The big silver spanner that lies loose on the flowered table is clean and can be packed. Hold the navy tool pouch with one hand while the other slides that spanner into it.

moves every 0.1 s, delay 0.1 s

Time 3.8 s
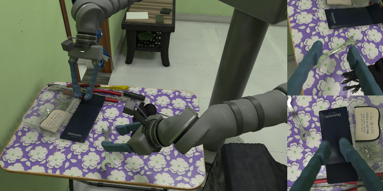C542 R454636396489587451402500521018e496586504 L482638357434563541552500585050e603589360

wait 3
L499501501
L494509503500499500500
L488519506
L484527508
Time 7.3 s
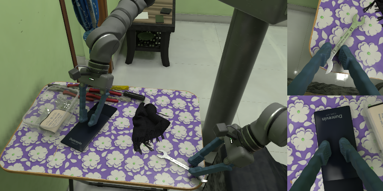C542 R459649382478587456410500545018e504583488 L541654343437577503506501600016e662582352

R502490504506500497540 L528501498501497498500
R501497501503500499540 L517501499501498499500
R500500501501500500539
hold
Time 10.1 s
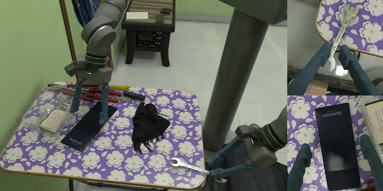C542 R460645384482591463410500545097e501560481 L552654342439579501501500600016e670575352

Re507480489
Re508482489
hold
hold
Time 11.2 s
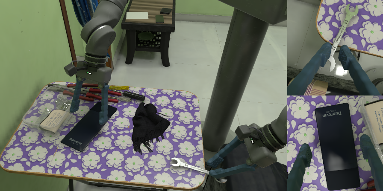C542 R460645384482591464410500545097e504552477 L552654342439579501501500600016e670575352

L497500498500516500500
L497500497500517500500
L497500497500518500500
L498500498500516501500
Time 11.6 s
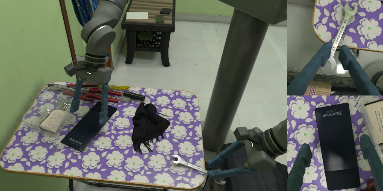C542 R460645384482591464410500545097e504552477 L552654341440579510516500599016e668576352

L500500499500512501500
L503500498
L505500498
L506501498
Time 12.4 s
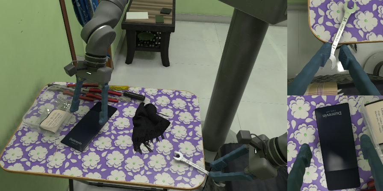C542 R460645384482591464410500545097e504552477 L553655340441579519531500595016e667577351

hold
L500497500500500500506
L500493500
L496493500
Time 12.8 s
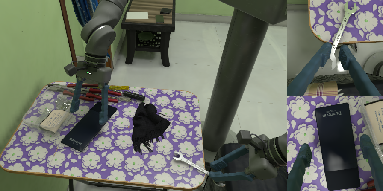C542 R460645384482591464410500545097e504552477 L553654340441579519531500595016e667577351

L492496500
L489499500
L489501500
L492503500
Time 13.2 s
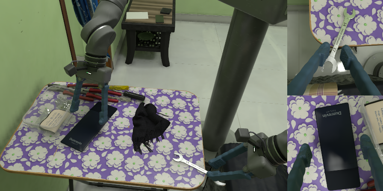C542 R460645384482591464410500545097e504552477 L551653340441579519531500595022e666577351

L496506500
L499509500
L501509500500500500497
L502507504500499500500
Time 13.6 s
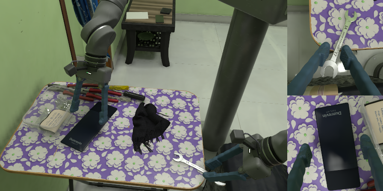C542 R460645384482591464410500545097e504552477 L549654340441579519531500595022e664579351

L503503508500498500495
L505501511500497500500
L505500511500497500497
L505501511500497500500
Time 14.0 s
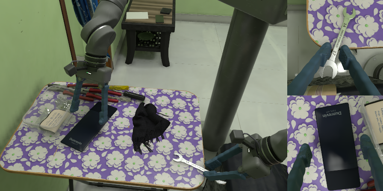C542 R460645384482591464410500545097e504552477 L550656342441579518529500596017e665579351

L504501512500497500500
L504501512500497500500
L504501511500497500500
L503501508
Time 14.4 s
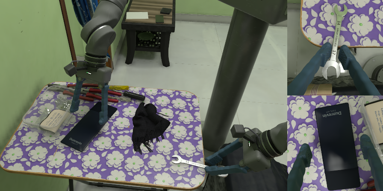C542 R460645384482591464410500545097e504552477 L551656346440579516526500597016e668577352

hold
hold
hold
hold
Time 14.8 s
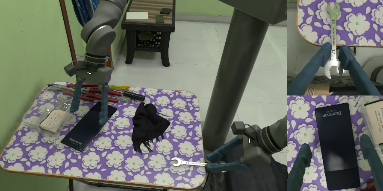C542 R460645384482591464410500545097e504552477 L552656348440579514524501597016e669577352

L498500500502498505500
L496500500503496511500
L495501499503494516500
L495500498503493518500
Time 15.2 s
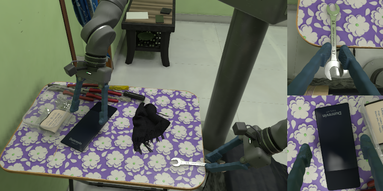C542 R460645384482591464410500545097e504552477 L552656348436576515522500597015e670577352

L495500498503492518500
L496500497503492517500
L497501497502494512500
L499501498501497507485
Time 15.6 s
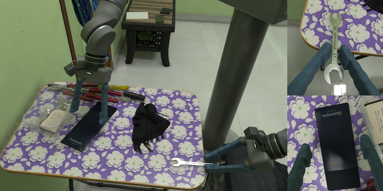C542 R460645384482591464410500545097e504552477 L550656348422561512514500599015e674580355

L499500499
hold
hold
R500501500 L500499500
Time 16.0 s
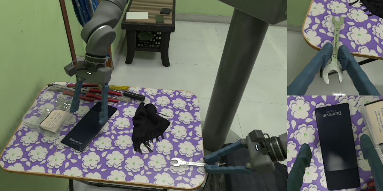C542 R460645384482591464410500545097e504552477 L550657347418556510512500599011e676583357

R501508502502500499500 L500493500
R502516504504500498500 L499487501
R502518504504500498500 L497481505499498498500
R501516503503500499500 L495479509500496496500
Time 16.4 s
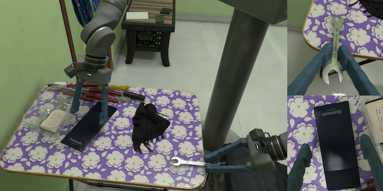C542 R460647384483592465410500544097e505554476 L549655347418556510512500599011e676581357

R500512502503500499500e505517497 L494477512500495494500
R501511502 L493476514500495494500
R501511501 L489474519500494492500
R500512501501500500488 L485470524500491490500e492512500
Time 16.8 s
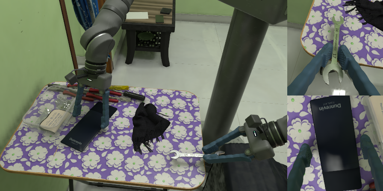C542 R461652385484594469410500544097e507560474 L548648351421561506507500600011e675573353

R499509500 L477469532501486487500e477524498
L470472540502481485500e454531494
L466475543502478485500e433530491
R500500500500500500477 L469481539502480487500e429526492
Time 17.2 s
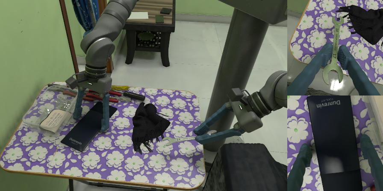C542 R460655385485594469410500544092e508564473 L541639361430571497494498600011e669578352

L474486533502484489500e433518495
L478490530502487490500e437503494
L480491529502489491500e436484490
L479492529502489492500e433467488
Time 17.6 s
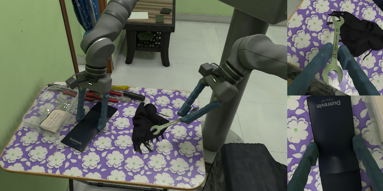C542 R461655385485594470410500544069e509564473 L532633373442580486473498596011e647585350

L478494530502488493500e428455491
L476496532501486494500e424453497
L476497533500485495500e422458506
L472500538499483497500e415454516
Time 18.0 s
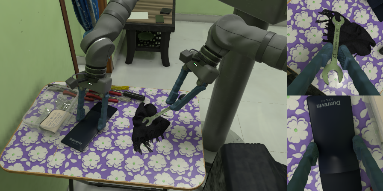C542 R460655385485594470410500544069e509564473 L524631383451585480460499592011e623573347

L467504544496481502500e402444531
L462508550494478506500e392439550
L458511555491475509500e388449574
L455514557491474510500e395470592
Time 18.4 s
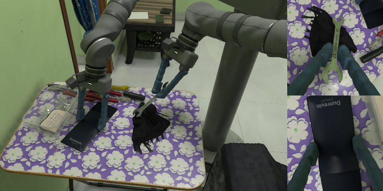C542 R460655385485594470410500544069e509564473 L514633398457584467441501581011e592557356

L455515553492476509500e414487595
L458516545493479508500e435496589
L462516533495483506500e455499575
L465516524497487504500e468502564
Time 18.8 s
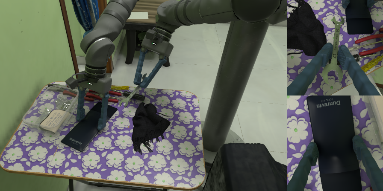C542 R460655385485594470410500544069e509564473 L499638415461576447420502561011e561549385

L466516518498489502500e478510553
L466516515499490502500e484519547
L467517514499490502500
L469516513498491502500
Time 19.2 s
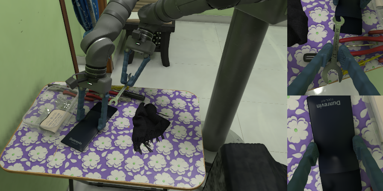C542 R460655385485594469410500544069e508564473 L487643422468572439412501548011e552552406

L478512510499494501500
hold
hold
hold
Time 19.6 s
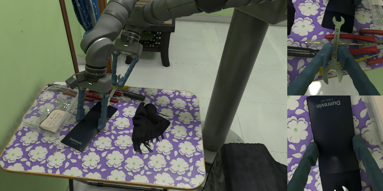C542 R460655385485594469410500544069e508564473 L479648425472571435408500539011e549559418

hold
R500500500500500500490 L499502498499500500500
L498504496498499501500
L497505495
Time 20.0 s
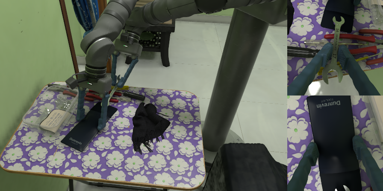C542 R460655385485594469410500544069e508564473 L479648425472571435408500540011e549559417

L497505495498499501500
L498504496
hold
hold
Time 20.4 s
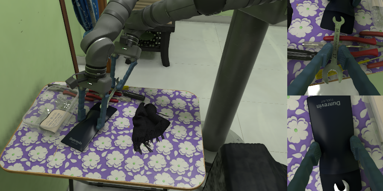C542 R460655385485594469410500544059e508563473 L478650423472569433408500539011e549561419

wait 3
L498500496502500499500
L496500492504500498500
L495500489
L495500488
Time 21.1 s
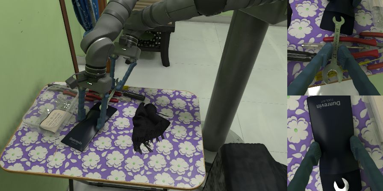C542 R460655385485594469410500544059e508563473 L477650422473571435408500539011e549562418

L495500488
L495500488499501501500
L495500488497501502500
L495500487496502502500
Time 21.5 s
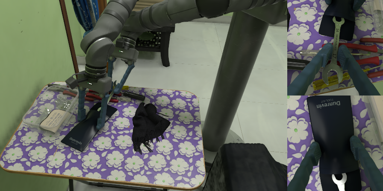C542 R460655385485594469410500544059e508563473 L476650418473572436408500539011e550562415

L494500485497502501500
L494500483498503501500
L493500481
L492500480499503500500
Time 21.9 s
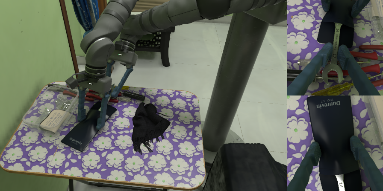C542 R460655385485594469410500544059e508563473 L474650413471569434409500541011e550562413

L491500479
L490501480499502501500
L490503479497501502500
L490505480494501503500
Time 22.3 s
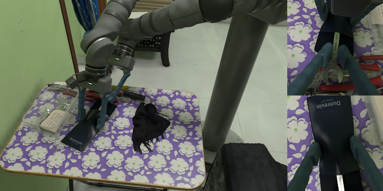C542 R460655385485594469410500544059e508563473 L471650407469569434410501543011e551563410

L491507481493500504500
L491507482492500504500
L493505486
hold
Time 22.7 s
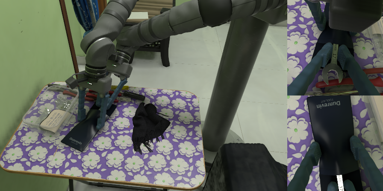C542 R460655385485594469410500544059e508563473 L468652400466563430410500544011e552567412

hold
hold
hold
R499501497498500500500 L499500498
R498500495497500501500 L498500495
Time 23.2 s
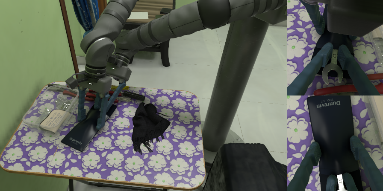C542 R460655385485594469410500544059e508563473 L467653398465560428410500544011e552568413

R497500493496500502500 L497500493
R496500492496500502500 L496500492500500500534
hold
R498501497498500501500
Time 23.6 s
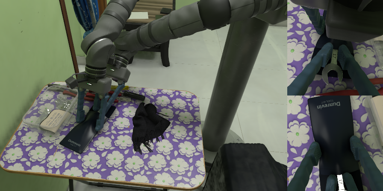C542 R459655383483592466410500544059e508564474 L466653396465561428410500544011e552569412

hold
hold
hold
L501500501
L504500507499498501500
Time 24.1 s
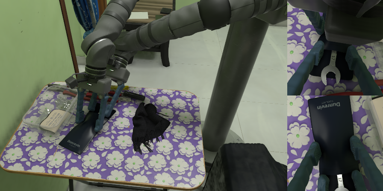C542 R459655383482592465410500544059e508564474 L465653396465560428410500544045e552569412

L508500515499495501500
L511500521499494501500
L512500523499493500500
L512500522
